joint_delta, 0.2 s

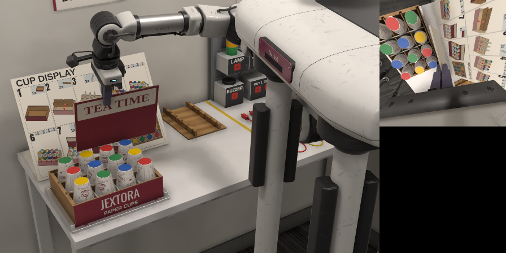R joints -4 108 -84 95 -87 94 -2, 602 431 248, 27 5 -96, 94 20 27, 2. Torso joints 632. Base. Camera -751 534 869, 86 -21 -47, -25 -97 -1

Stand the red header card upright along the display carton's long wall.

R410484497354550531424498 B500500500
